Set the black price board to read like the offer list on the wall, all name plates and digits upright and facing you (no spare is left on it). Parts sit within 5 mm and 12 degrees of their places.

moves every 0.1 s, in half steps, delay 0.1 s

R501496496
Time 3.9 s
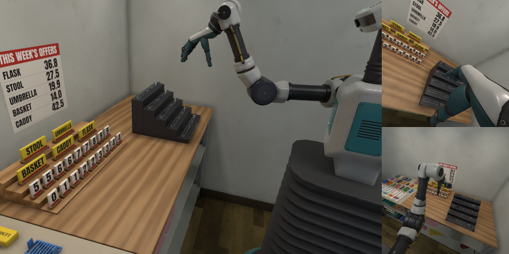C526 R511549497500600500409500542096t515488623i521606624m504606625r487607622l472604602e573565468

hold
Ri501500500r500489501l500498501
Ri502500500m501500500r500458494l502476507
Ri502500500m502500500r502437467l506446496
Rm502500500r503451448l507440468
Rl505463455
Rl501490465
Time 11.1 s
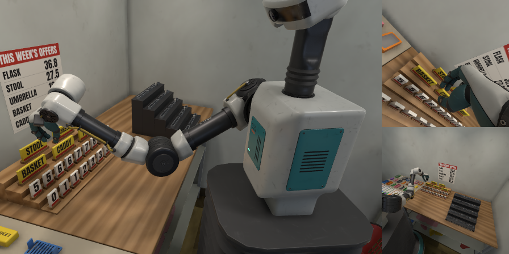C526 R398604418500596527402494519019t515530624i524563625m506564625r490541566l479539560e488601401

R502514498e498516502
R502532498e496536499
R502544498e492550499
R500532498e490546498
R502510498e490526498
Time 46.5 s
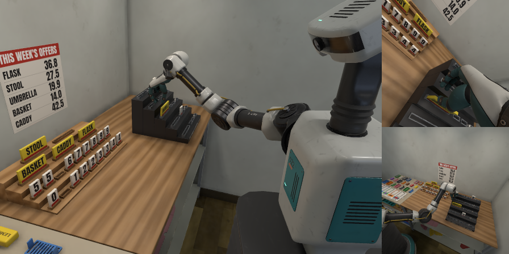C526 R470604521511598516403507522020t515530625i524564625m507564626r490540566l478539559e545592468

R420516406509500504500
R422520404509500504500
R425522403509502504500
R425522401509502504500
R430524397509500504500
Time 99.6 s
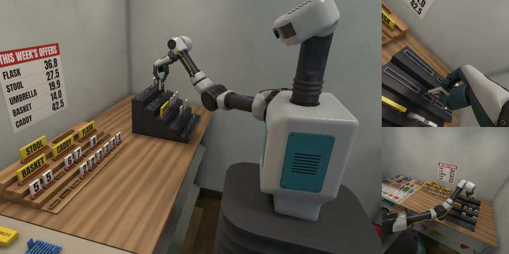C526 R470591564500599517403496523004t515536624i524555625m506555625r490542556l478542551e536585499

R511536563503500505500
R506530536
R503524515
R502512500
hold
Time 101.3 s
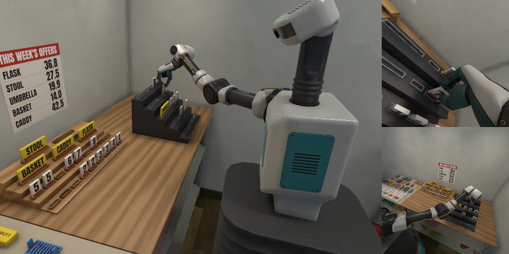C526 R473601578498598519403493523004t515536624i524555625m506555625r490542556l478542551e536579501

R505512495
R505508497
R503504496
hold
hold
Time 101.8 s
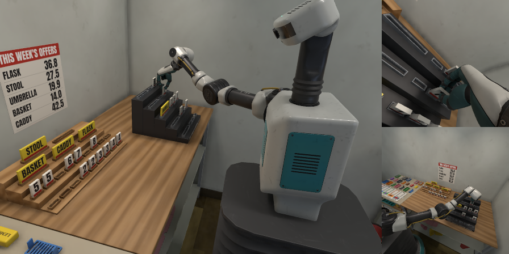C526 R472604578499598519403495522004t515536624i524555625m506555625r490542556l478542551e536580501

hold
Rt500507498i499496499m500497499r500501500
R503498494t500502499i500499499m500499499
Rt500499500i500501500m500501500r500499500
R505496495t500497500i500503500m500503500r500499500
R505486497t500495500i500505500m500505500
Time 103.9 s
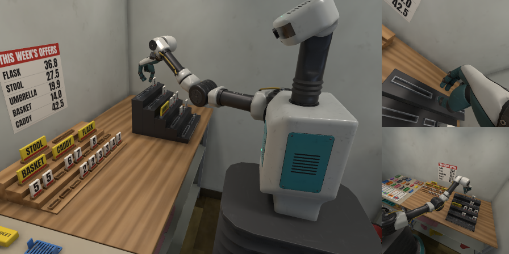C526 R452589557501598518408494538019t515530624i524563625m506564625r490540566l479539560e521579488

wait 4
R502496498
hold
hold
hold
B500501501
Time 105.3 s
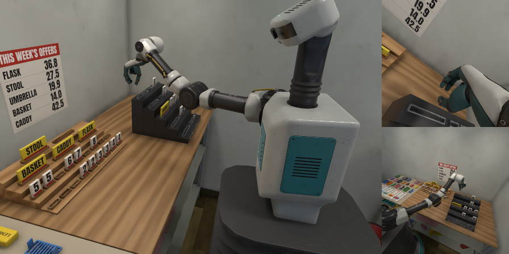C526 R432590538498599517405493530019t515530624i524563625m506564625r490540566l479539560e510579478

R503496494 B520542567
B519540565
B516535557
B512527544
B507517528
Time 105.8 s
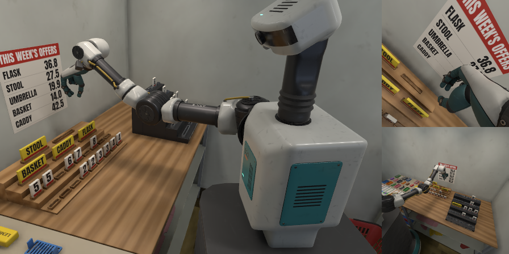C526 R388590481495598517400494508019t515530624i524563625m506564625r490540566l479539560e478579441

hold
hold
hold
hold
hold
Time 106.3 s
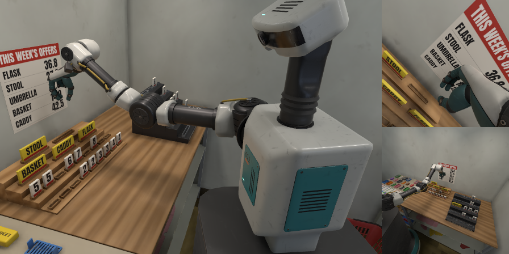C526 R384590475495599516400494505019t515530624i524563625m506564625r490540566l479539560e473579433

hold
hold
hold
hold
hold
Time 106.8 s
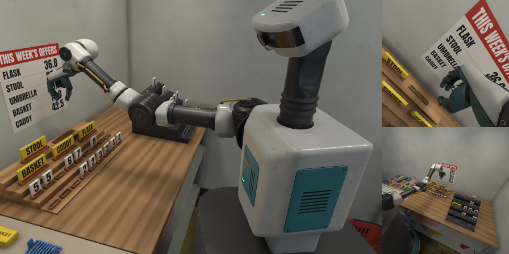C526 R384590473495598517400494504019t515530624i524563625m506564625r490540566l479539560e473579433

hold
R500496488500502500500
R494498479
R485504463498506502500
R477510447496510501500
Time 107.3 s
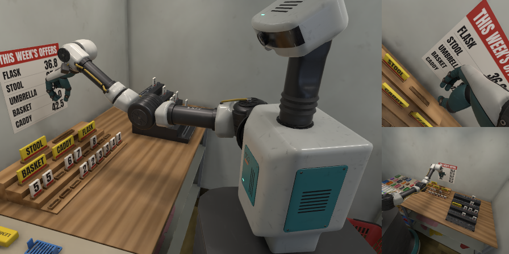C526 R383590471495599516400494506019t515530624i524563625m506564625r490540566l479539560e472579432

R470524429494512501500
R466538420494512501500
R464552418493512503500
R466558420493514503500
R470564423494512501500
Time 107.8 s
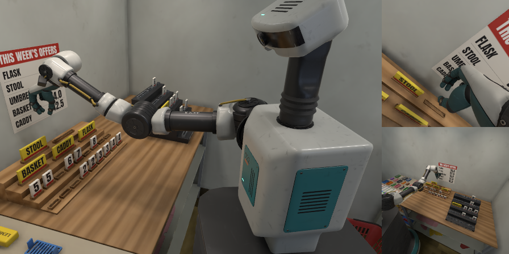C526 R374599454495599512402493516019t515530624i524563625m506564625r490540566l479539560e470582422

R474568430496512501500
R480568443498508502500
R487560461498506502500
R496544479
R501526492
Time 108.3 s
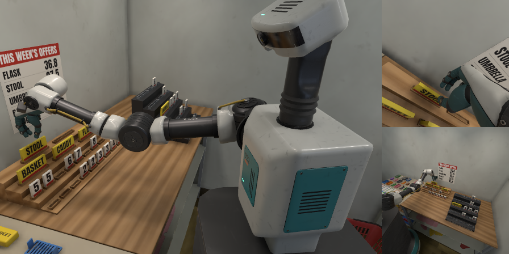C526 R368616440495600508403493524019t515530624i524563625m506564625r490540566l479539560e469588412

R505510497
R504502499
hold
hold
R502494498
hold
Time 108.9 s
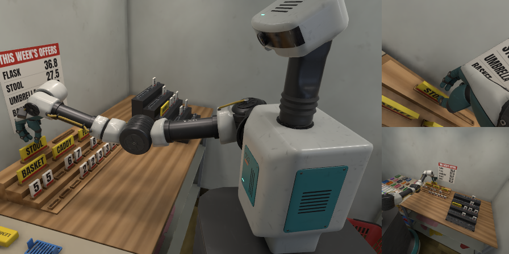C526 R368619440495600508403493524019t515530624i524563625m506564625r490540566l479539560e470590412

hold
R504506499
R504516499t500504500i500495500m500495500
R504522499
R502518498i500495500m500495500
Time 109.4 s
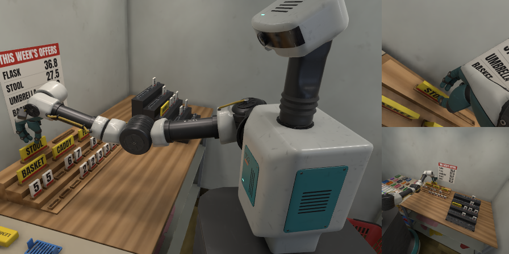C526 R368620440495600508403493524017t515531624i524562625m506563625r490540566l479539560e470591412

R502512498t500503500i500495500m500495500
Rt500503500i500495500m500495500
R505500497t500503501i500494500m500495500
Rt500499500m500499500
Rt500504499i499498499m500498499
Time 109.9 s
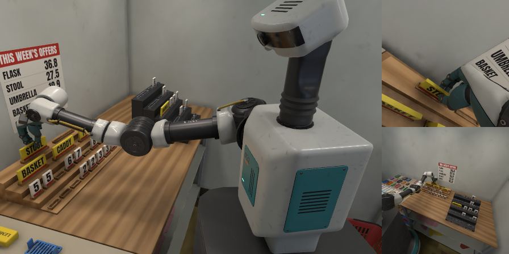C526 R368624440495600508403493524006t515534625i524555626m506555626r490540566l479539560e470592412

R502496498t501510497i498497498m500497498r500500497l500500498
R502486498t501513496i498497498m500496498
R504470501i499496498m499496497r500500497l501500497
R512446510t501512496i499493498m499494497r500500497
R524428525500498500500m499493497l501500497
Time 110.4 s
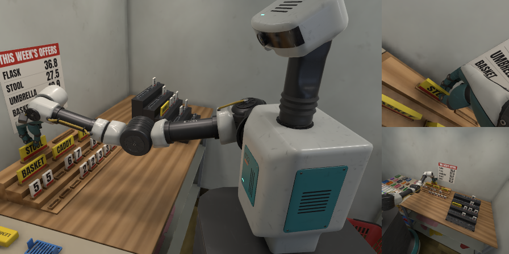C526 R368622440495600508403494524004t515536624i523555626m506555625r490540563l479539557e470591412

R543424551500496500500t501511497r500500497
R560430572500494500500
R571444589500492500500r499500497l500500498
R574452593500490500500
R578464596500490500500
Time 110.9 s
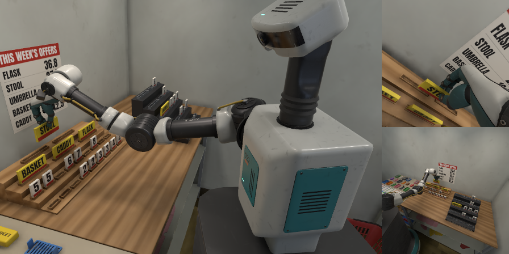C526 R378607453495600508402493520004t515535624i524554626m506554625r490540559l479539554e473593422

R578474594500492500500t502512496m500495498r500501498l500501499
R574488585500492500500
R566500573500492500500
R549506552r500502499l500501499
R531506532498496500500
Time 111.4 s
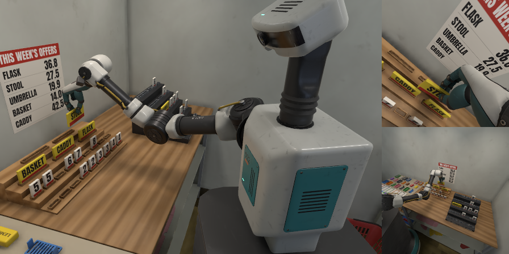C526 R395603476494599508401493513004t515536624i524554626m506554626r490541557l479540552e485598444

R514500513
hold
hold
B499500499
B495502489
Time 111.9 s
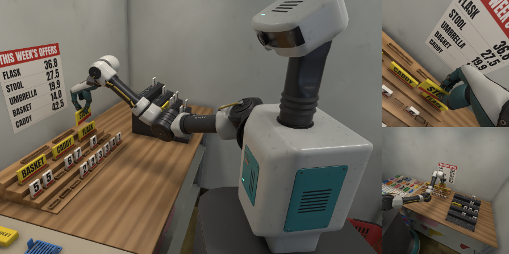C526 R399604480494600507401493511004t515536624i524554626m506554626r490542556l478541551e489599449

R504496499 B488505471
B480507455
B477508449
B479508454
B486505469
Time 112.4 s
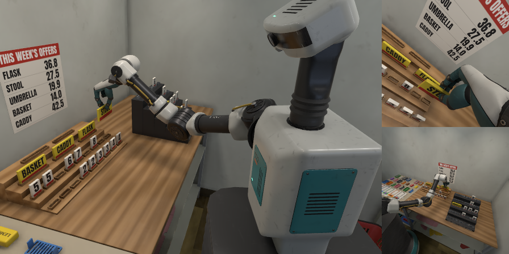C526 R417604493495600508402493520004t515536624i524554626m506554626r490542556l478541551e507599455

hold
hold
hold
hold
R509490498502500500500
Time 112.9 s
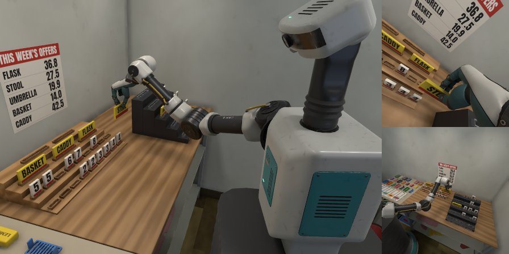C526 R431605502495600508404493527004t515536624i524554626m506554626r490542556l478541551e515599457

hold
hold
hold
hold
hold
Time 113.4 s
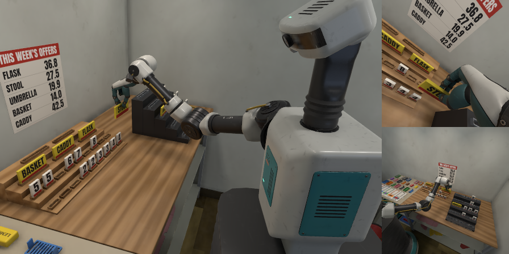C526 R432604502495600509404493527004t515536624i524554626m506554626r490542556l478541551e516599457

hold
R510488500
R518478501
R531462506500500498500
R545446510498502498500
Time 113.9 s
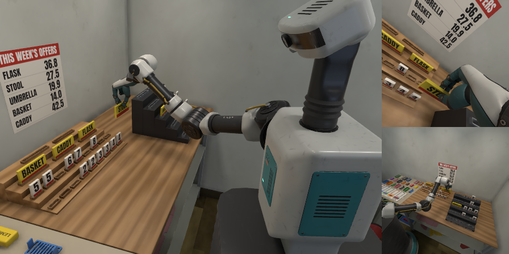C526 R433603503495600509404493527004t515536624i524554626m506554626r490542556l478541551e516599458

R559434523499502496500
R566430537
R566446561498498498500
R560464582498496502500
R549486597499496504500
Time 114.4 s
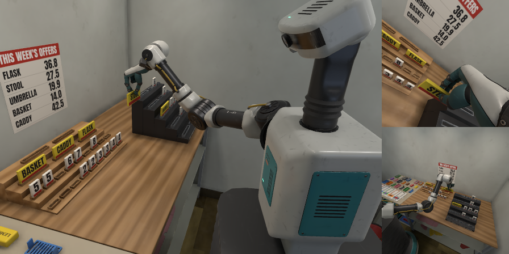C526 R446590511498600508404495528004t515536624i524554626m506554626r490542556l478541551e523591466

R546494602501496506500
R549510595503496505500
R556522584504496503500
R553538563
R545546541
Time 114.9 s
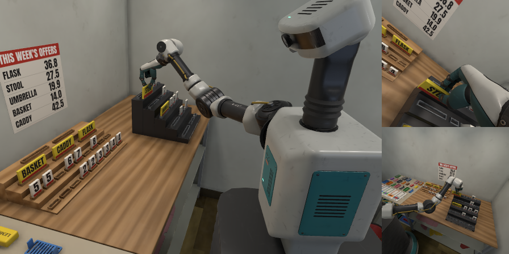C526 R458591534494600508403493524004t515536624i524554626m506554626r490542556l478541551e529582473

R527542517
R513530505
R505514497
hold
hold
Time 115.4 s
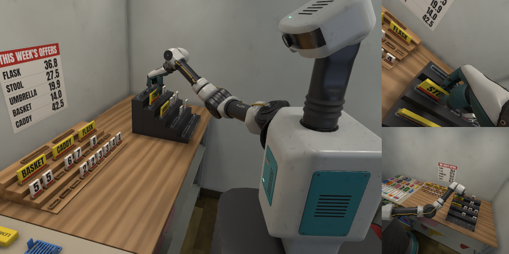C526 R464600540494599508403492524004t515536624i524554626m506554626r490542556l478541551e538584476

hold
hold
R501500496507498495500
R497506495514498492500
R495510493513498494500
R499512494509500498500
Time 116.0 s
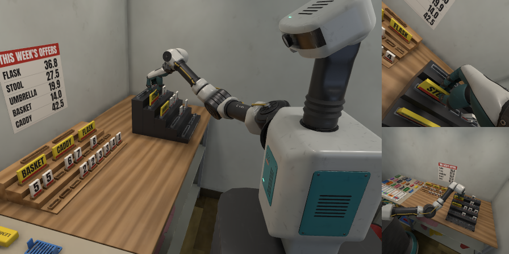C526 R463601541497599512403494523004t515536624i524554626m506554626r490542556l478541551e537585476

R503508494
R503506494498500502500
R504506499489500502500
R506506503485500503500
R504504503487500504500
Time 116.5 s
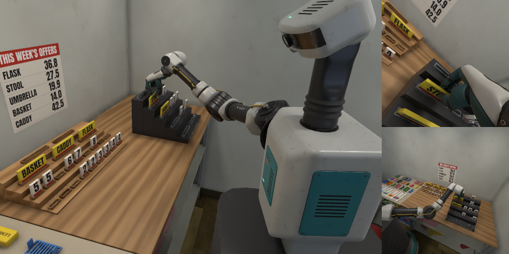C526 R463604540497599513403494523004t515536624i524554626m506554626r490542556l478541551e538587476

hold
hold
hold
hold
Rt501509497i499496498m500496498l500501500
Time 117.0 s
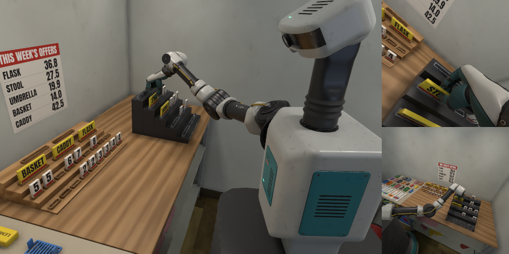C526 R463605541496600508403494523004t515536624i524554626m506554626r490542556l478541551e536585475

R505498495t500503499i500499499m500499499l500501500
Rt500499500i500501500m500501500l500499500
R505496497t500497500i500503500m500503500l500499500
R503486496t500495500i500505500m500505500
R501474494t500492500i500510500m500509500r500500503l500500503
R500460490t500497500i500507500m500507500r500499504l501499503
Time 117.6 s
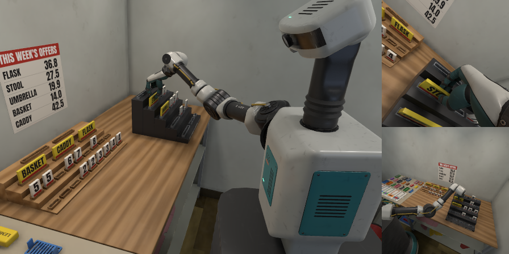C526 R463605541496600508403494523010t515532624i524557626m507557625r490542556l478541551e536585475

R495452481502500498500r500500505l501499506
R480458456505502497500t500502500m500501500r500499505
R463470426509502496500r500500503l500499504
R453486404511502496500r500500502l500500502
R448496395513500496500r500500502
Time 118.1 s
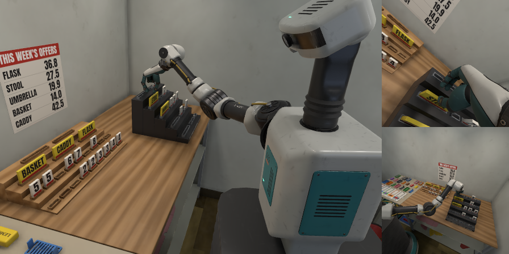C526 R459596534498599511403495524020t515530624i524564626m507564625r490541563l478539558e533586473

R445508390513500496500l501500501
R445516390511500496500
R447522390511502496500r500499501
R451528391513502496500
R453532392513500498500
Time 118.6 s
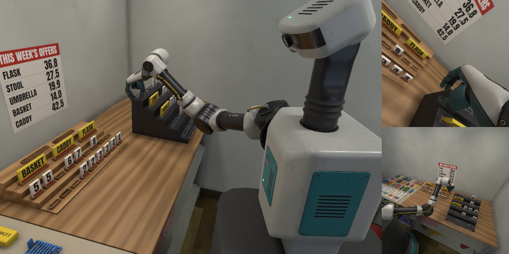C526 R446599509501598521403496524020t515530624i524564626m507564625r490541565l479539559e526599465

R455534392513500498500
R455534394513500498500
R455536392513500498500
R455536392513500498500
R455536392513502498500
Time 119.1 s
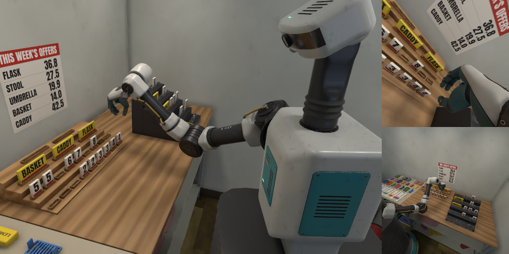C526 R434608483502595531403495524020t515530624i524564626m507564625r490541566l479539559e514613444

R457536394513502498500
R457536392513500498500
R457540392513500496500
R457542394513500498500
R457544394513502498500
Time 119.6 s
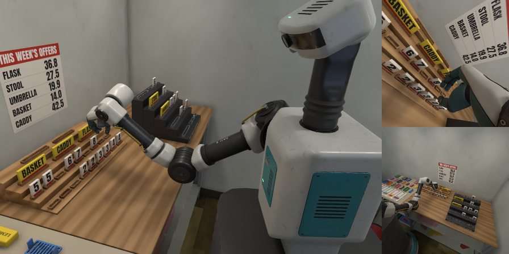C526 R423617458504591541403494524020t515530624i524564626m507564625r490541566l479539559e506620416

R460548399513502498500
R467552415511500498500
R476552434508500499500
R487544461
R495532483502500500500
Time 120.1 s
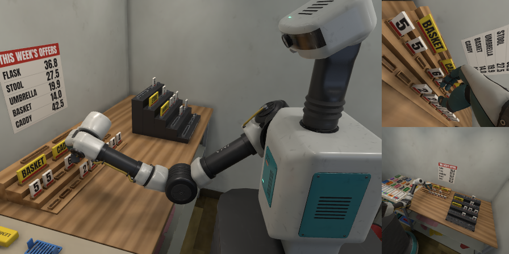C526 R414630436506587549403493524020t515530624i524564626m507564625r490541566l479539559e505621395

R501516496
hold
hold
hold
R503508496
R503520496t500505500i500494500m500495500
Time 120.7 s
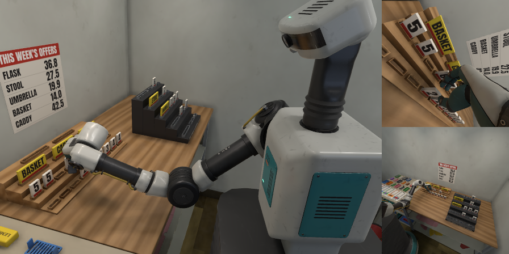C526 R413635434506586550403493524020t515530624i524564626m507564625r490541566l479539559e506623393

R503530496
R502526498t500505500i500494500m500494500
R502518498t500504500i500494500m500494500
R502506498t500504500i500494500m500494500
R502500498t500501500i499493500m500494500
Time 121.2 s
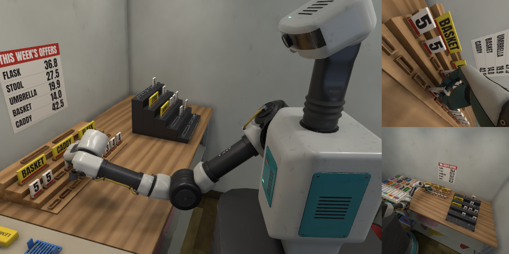C526 R413641434506586550403493524007t515535624i524557626m507557626r490541566l479539559e508624393

Rt501504499i499498499m500498499
Rt501510497i499497498m499498498r500500498l500500498
Rt502515495i499496497m499497497r500500497
R500486498t502513495l501500497
R502472498t502512496i498493497m500493497r500500497
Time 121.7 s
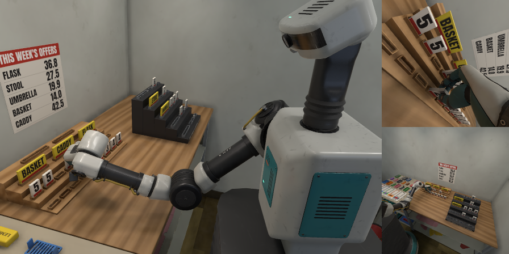C526 R413641434506586550403493524004t515537624i524555626m506556626r490541564l479539558e508625393

R502444502r500500497l501501497
R506422509
R511402527r499500497l500500498
R518398546502500500500m499494497l500500498
R526404568i499493498r500501497l500500498
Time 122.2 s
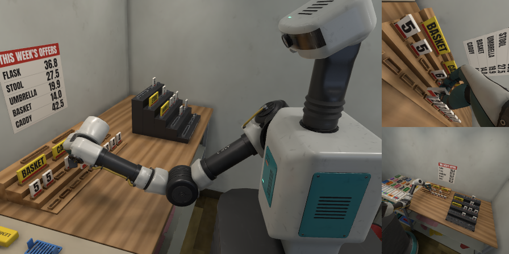C526 R414628436506587550403493524004t515537624i524555625m507555626r490540560l479540554e505621395

R529416583
R531428593502502498500r500501498l500501498
R532438600
R532444602502502498500
R532446604r499502499l500501500
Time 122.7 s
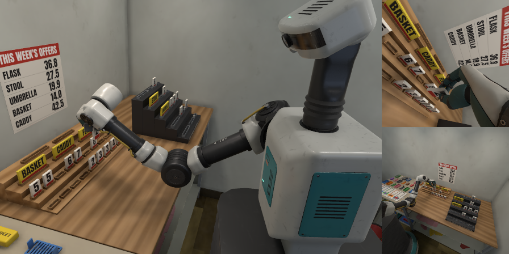C526 R420609457507586551403493525004t515537624i524555626m506555625r490541557l479541551e501616410

R532448604502502500500
R533450608
R533454608502500500500
R533456608502500500500
R533458608504500501500
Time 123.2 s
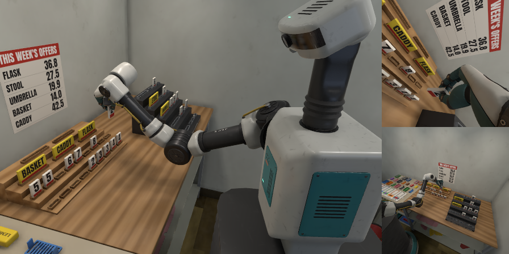C526 R428598483508585552404493525004t515537624i524555626m506555625r490543556l478542551e503609431

R533462608
R535464608
R537468609502502500500
R539470609504500503500
R541474609504500503500
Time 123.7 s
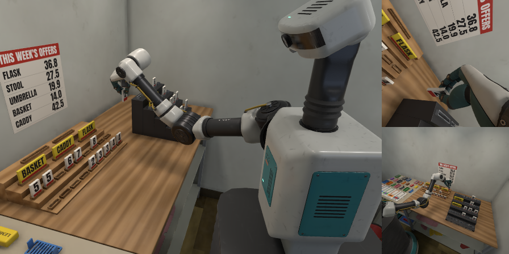C526 R435590510508584553404493526004t515537624i524555626m506555625r490543556l478542551e508599449

R547478608
R549482609502500502500
R554486606
R558490604502498502500
R565498600500498502500
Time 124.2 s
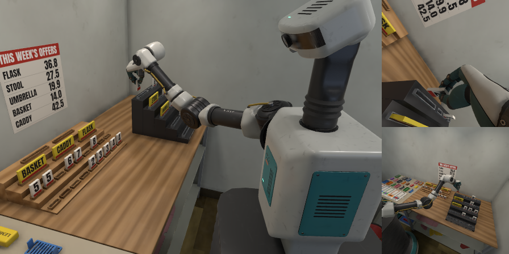C526 R446586538507584554404491525004t515537624i524555626m506555625r490543556l478542551e515588462

R572506595498498502500
R580520582496498499500
R583534570496498499500
R572550552496498499500
R553558532496498499500
